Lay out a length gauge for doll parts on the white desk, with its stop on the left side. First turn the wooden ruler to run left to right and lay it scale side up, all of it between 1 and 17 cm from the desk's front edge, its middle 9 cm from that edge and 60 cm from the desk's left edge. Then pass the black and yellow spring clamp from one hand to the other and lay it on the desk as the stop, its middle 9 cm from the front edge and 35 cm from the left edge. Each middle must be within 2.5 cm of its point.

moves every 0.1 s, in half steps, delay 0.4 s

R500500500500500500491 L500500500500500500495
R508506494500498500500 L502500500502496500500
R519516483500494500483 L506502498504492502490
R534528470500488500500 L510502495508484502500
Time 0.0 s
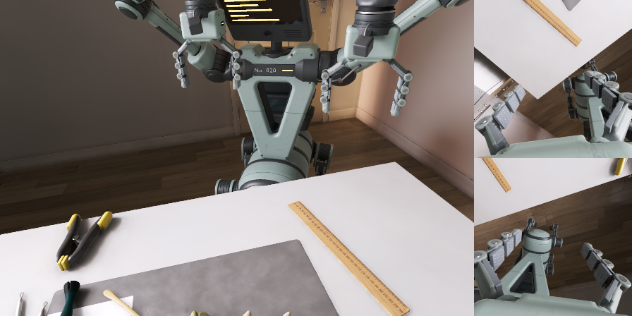C531 R480550420500600500404500528116e425505484 L558559392500600500404500527116e623507446

R548540457500484500484 L512502495512476503493
R557548451500480500500e545514445 L512502495514472503500
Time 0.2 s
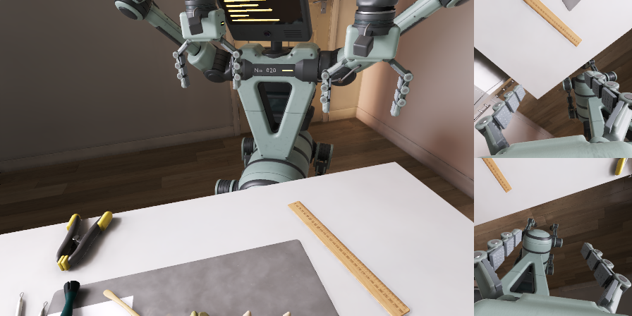C531 R480550420500600500404500527116e425505484 L558559392500600500404500527116e623507446

R563552446500478500487e551516443 L516504493514470503495
R565552444498478500500e553522441 L516504493514470503500
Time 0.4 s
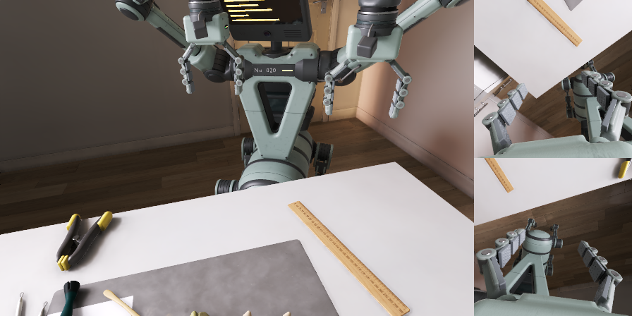C531 R483552418500600500403500524101e427505481 L558559392499600502403499522106e623507446

R565552444498476500488e555528443 L516504493514470503494
R565552444498476500500e559530444 L516504493514468503500
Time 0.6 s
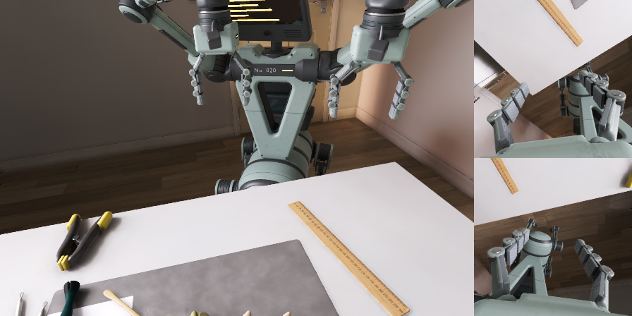C531 R489557413500600500402500518091e430507476 L560559391497600507401497512101e622507446

R565552444498478498488e561534446 L516502493516468505494
R565552444498478498500e565536450 L514502495516470505500
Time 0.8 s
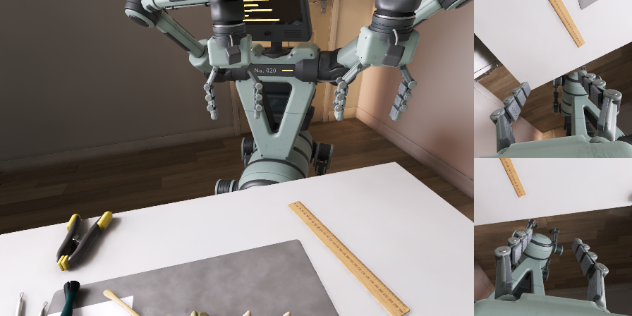C531 R496563407500600501400500509082e436508470 L561559391495599512400495500097e622508445

R565554442498476498488 L514504493514470503495
R565554442498476500500 L516502493514470503500
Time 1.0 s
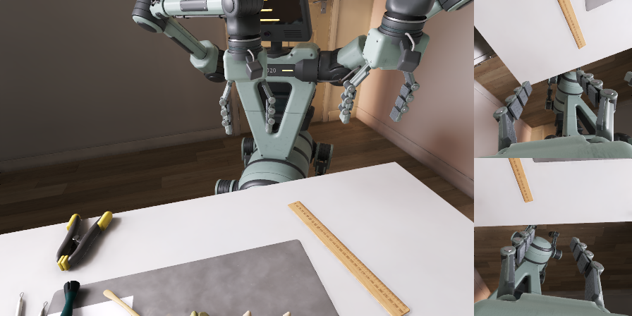C531 R503569401499600501400499500073e442511463 L563560390492598517401494488091e622509444

R563556444498478500500 L516502493514470503500
R561560446498478500500 L514502493514468503500
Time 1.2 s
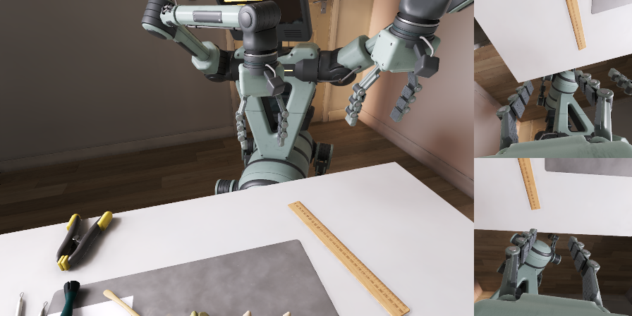C531 R510574395500600501400500492064e450515457 L565560389488597522403493476086e623510444

R555564451498476500500 L514502493516468503500
R546570459498478500500 L516502493514470503500e514518495
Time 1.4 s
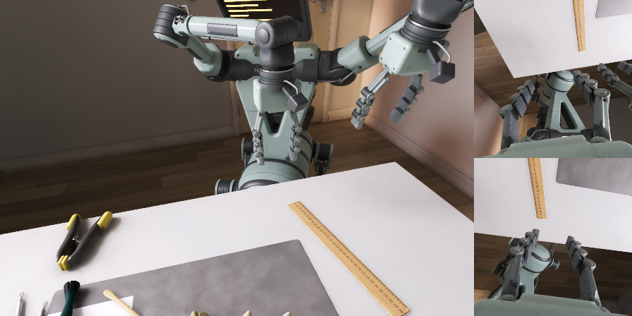C531 R518580388500600501402500482056e457520451 L566560388484595525407494464082e624511443

R532576470498480498500 L514504493512474503500e520526493
R517566481498486500500 L510502495510478503500e516522493
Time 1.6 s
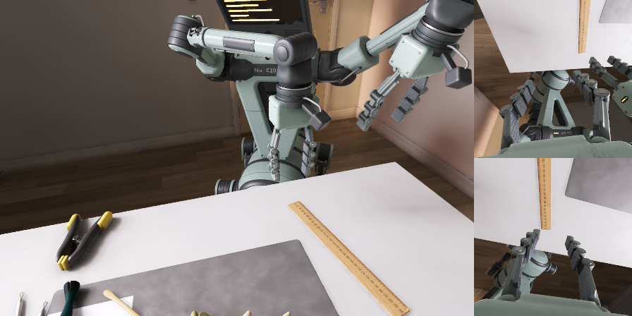C531 R525587382500600501403500474056e466526447 L568561388479594529412495453082e624512443

R506548492498492500500 L508502498508484502500
R502526498 L504500500504492502500
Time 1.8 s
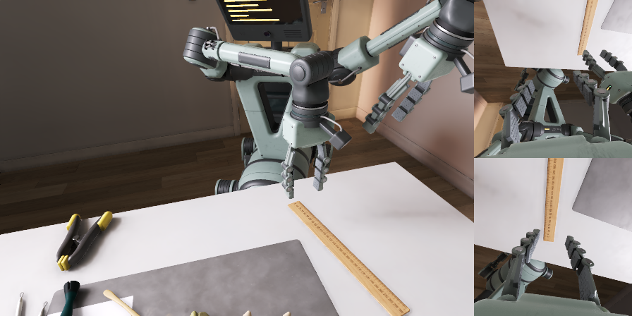C531 R531594377500600501406500465056e475533443 L570561387474591531418497442082e625513442

R498510498
hold
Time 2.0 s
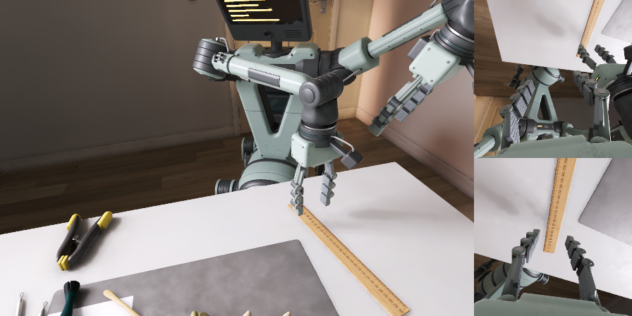C531 R534603374500600501409500459056e480539441 L571561386470590533424498435082e627515442

hold
hold
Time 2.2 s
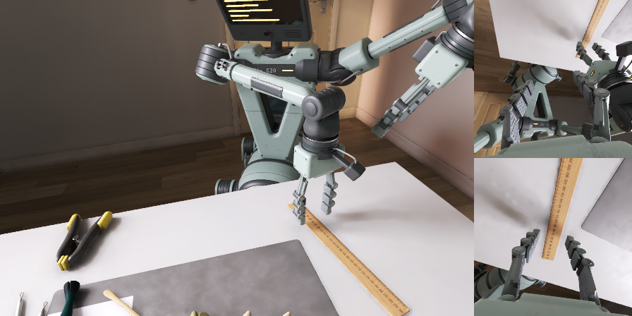C531 R534607374500600500410500457056e482542441 L572561386468588533428500431082e628517442

R500502500
R500508500
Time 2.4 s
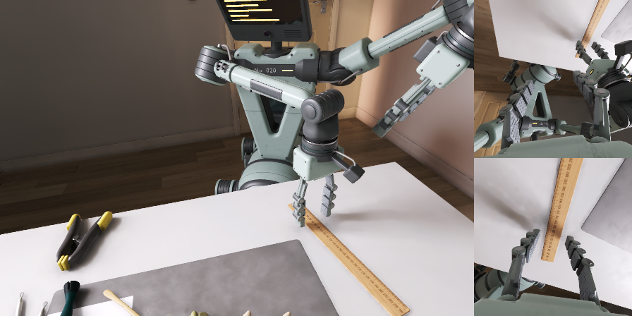C531 R534608374500600500410500457056e481543440 L572561386467588533428500430082e629517442

R500512500
R500512500
R500510500
R500510500
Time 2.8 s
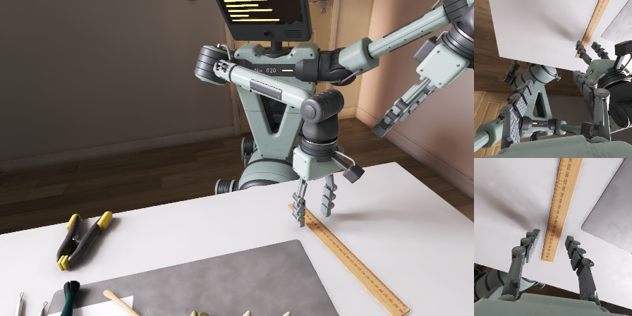C531 R534608374500600500410500457056e481543440 L572561386467588533428500430082e629517442

R500512500
R500514500
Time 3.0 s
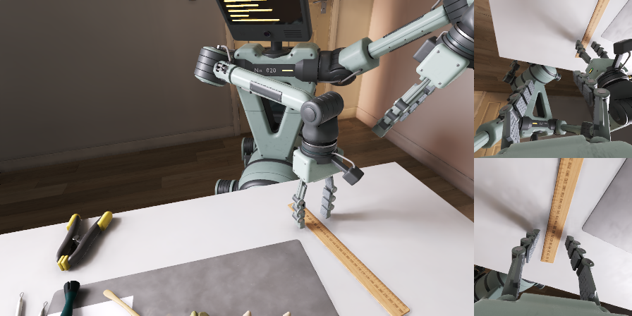C531 R534609374500600500410500457056e481543440 L572561386467588533428500430082e629517442

R500500500
hold
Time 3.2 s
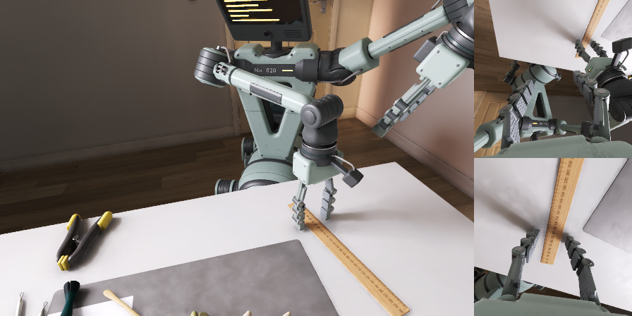C531 R534610374500600500410500457056e481544440 L572561386467588533428500430082e629517442

hold
hold
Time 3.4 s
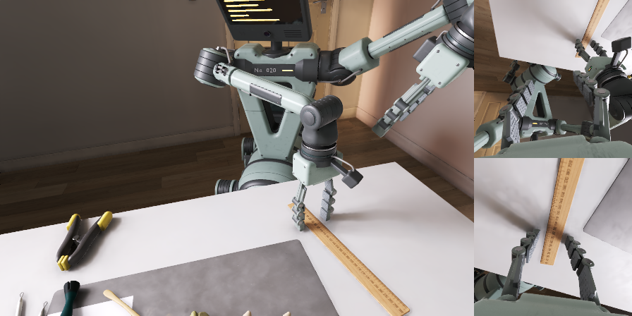C531 R534611374500600500410500457056e481544440 L572561386467588533428499430082e629517442

hold
hold
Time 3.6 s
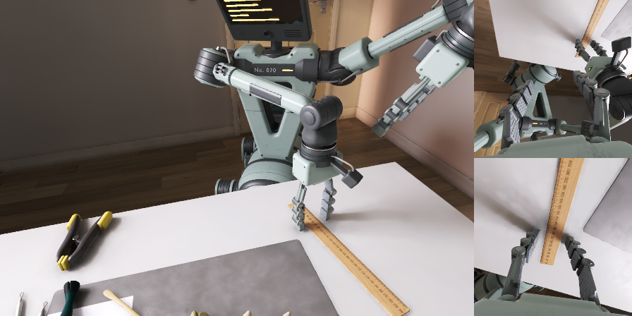C531 R534611374500600500410500457056e481544440 L572561386467588533428499431082e629517442

R500500498500500500481
R500498498500500500464
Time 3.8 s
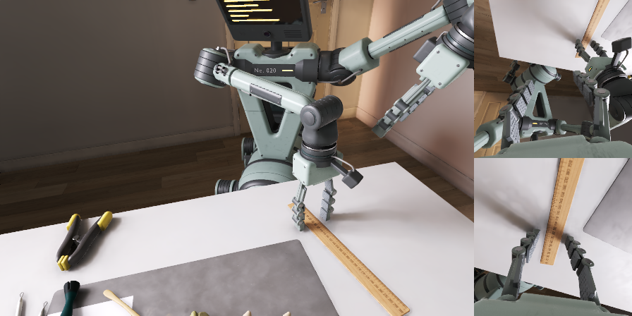C531 R534611374500600500410500457056e481544440 L572561386467588533428500430082e629517442

hold
hold
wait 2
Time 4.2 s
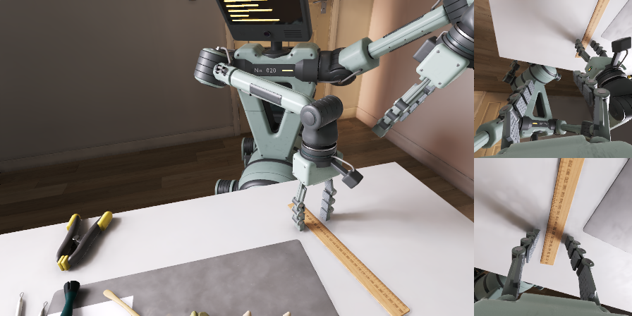C531 R534611374500600500410500457056e481544440 L572561386467588533428500430082e629517442

hold
hold
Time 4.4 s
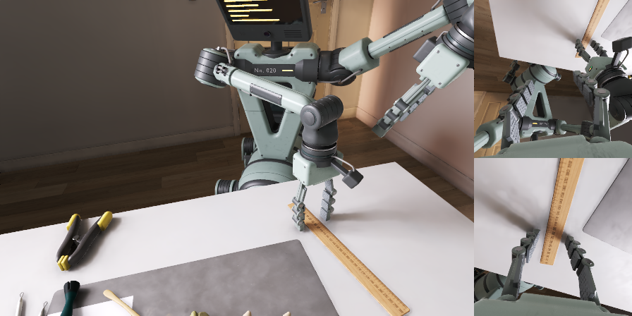C531 R534610374500600500410500457056e481544440 L572561386467588533428500430082e629517442

hold
R500498500
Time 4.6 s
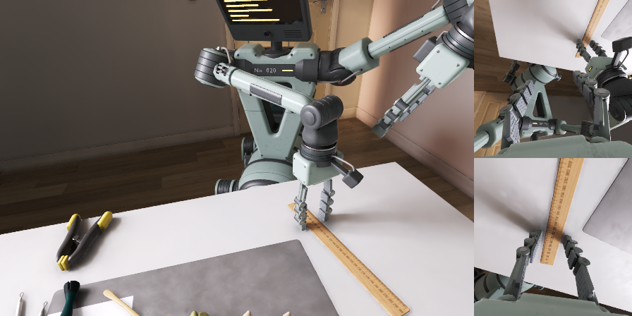C531 R534610374500600500410500457040e481544440 L572561386467588533428500430082e629517442

R500488500
R500472500
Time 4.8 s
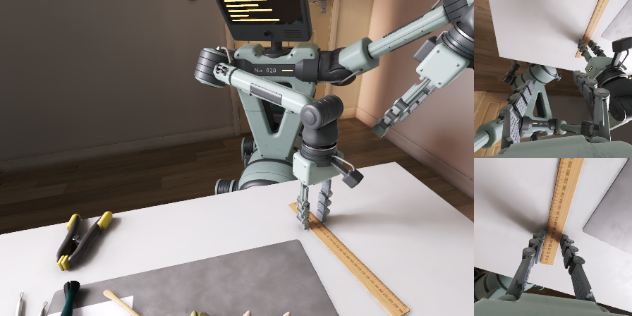C531 R534610374500600500410500457033e481544440 L572561386467588533428500430082e629517442

R500458500
R500450502
R502458502
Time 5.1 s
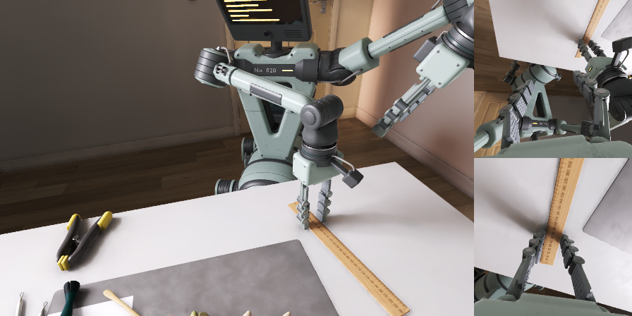C531 R534610374500600500410500457033e481544440 L572561386467588533428500430082e629517442

R500470500
R500486500
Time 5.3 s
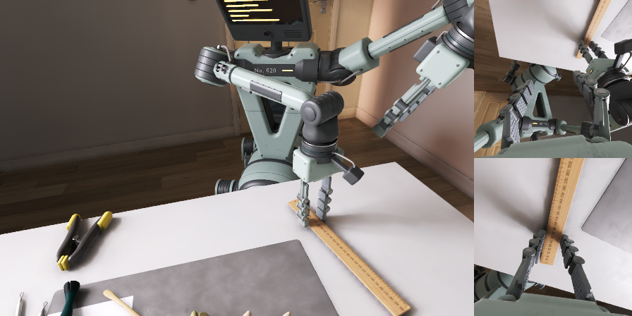C531 R534607374500600500410500457033e481543440 L572561386467588533428500430082e629517442

R500496500
hold
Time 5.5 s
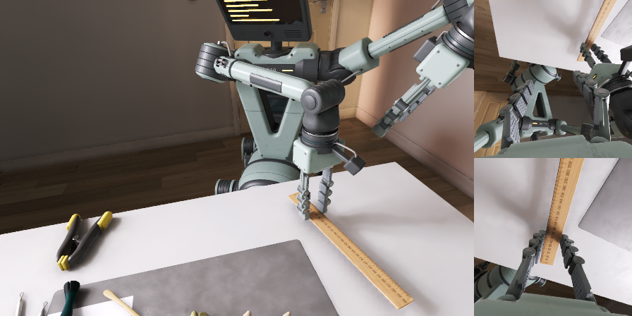C531 R534602374500600500410500457033e482541441 L572561386467588533428500430082e629517442

hold
R494494506500508500500
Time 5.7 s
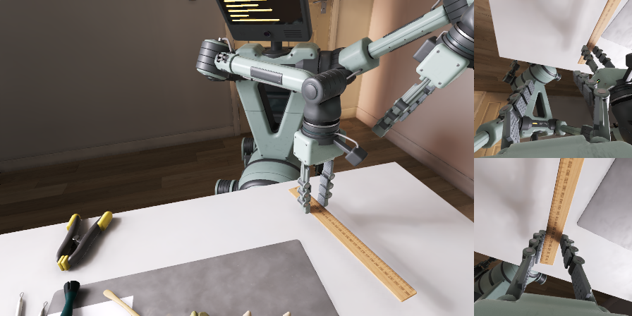C531 R534598374500600500410500457033e483539441 L572561386467588533428500430082e629517442

R487488513500516500500
R481482519500524500500
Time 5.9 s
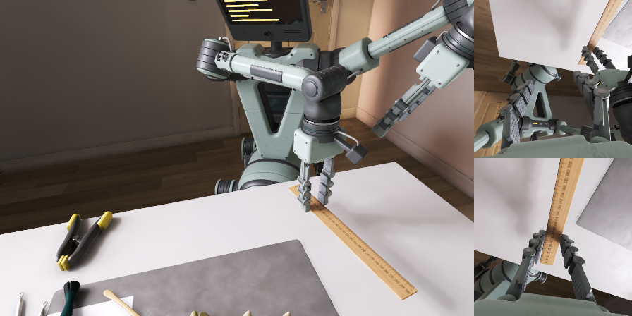C531 R534598374500600500410500457033e483539442 L572561386467588533428500430082e629517442

R477480523500532500500
R471480524500536500500
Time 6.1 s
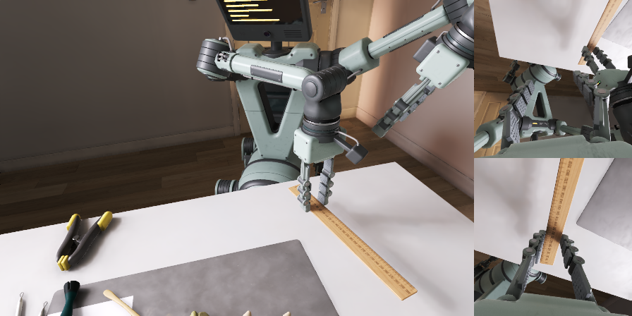C531 R534598374500600500409500458033e483539442 L572561386467588533428500430082e629517442

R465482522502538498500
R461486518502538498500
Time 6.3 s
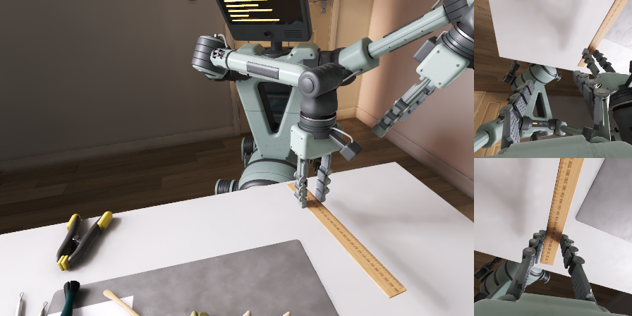C531 R532596376500600500406500465033e480537442 L572561386467588533428500430082e629517442

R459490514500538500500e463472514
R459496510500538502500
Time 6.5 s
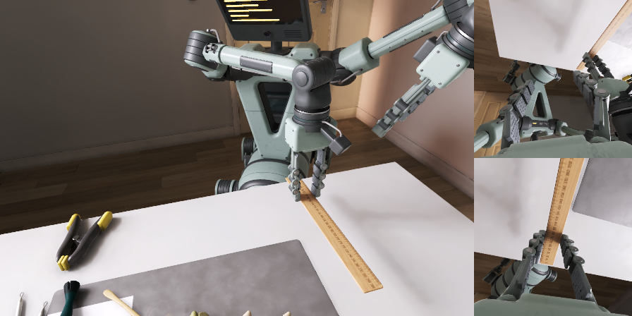C531 R529594378500600499403499477033e475534443 L572561386467588533428500430082e629517442

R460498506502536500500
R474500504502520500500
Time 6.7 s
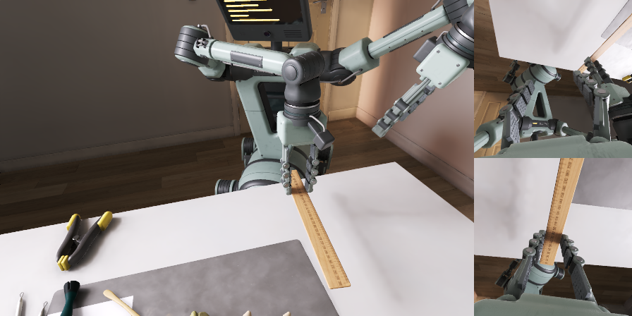C531 R525592381501600500400501492033e470531444 L572561386467588533428500430082e629517442

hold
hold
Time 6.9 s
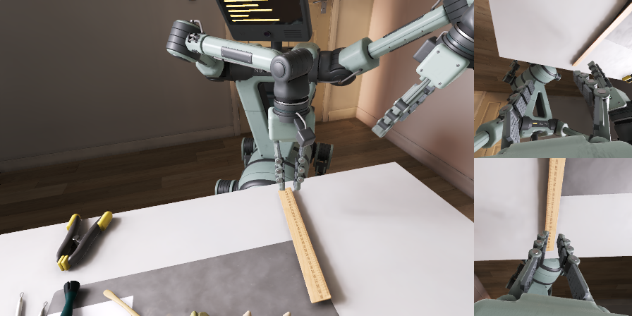C531 R521591382500600499400500507020e465528446 L572561386467588533428500430082e629517442

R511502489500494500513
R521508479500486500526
